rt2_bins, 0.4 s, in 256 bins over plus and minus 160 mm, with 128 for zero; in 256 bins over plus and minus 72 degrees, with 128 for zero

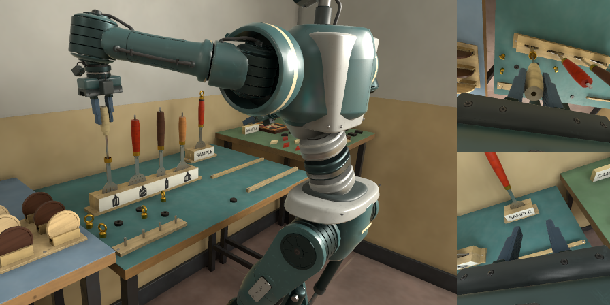R 474 -331 207, 87 -7 -50, -9 -100 0, 42. L 543 281 284, 0 -6 -100, 1 -100 6, 26. Base. Camera -373 782 502, 62 -72 -30, -75 -66 4

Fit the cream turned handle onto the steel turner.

0 128 128 128 128 128 128 157 128 127 119 130 128 128 255 128 128 128
